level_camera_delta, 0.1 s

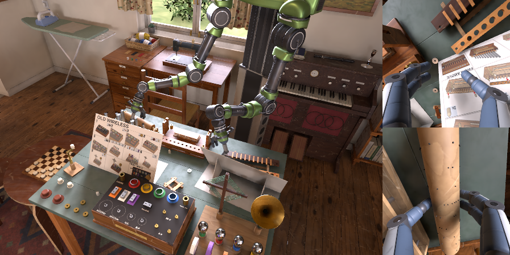R -323 1090 1372, 0 100 0, 55 0 83, 48, tips 0 -34 145, 12 31 146, -12 31 146. L 186 982 1001, 2 99 13, 52 10 -85, 58, tips 0 38 145, 12 -37 147, -12 -37 147. Base. Camera 1133, 2 64 77, 100 -3 0

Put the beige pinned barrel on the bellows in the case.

R500497500500500500482t500527491i500482496m500482496 L500500500500500500501t500499500i500500500m500500500 B500500500
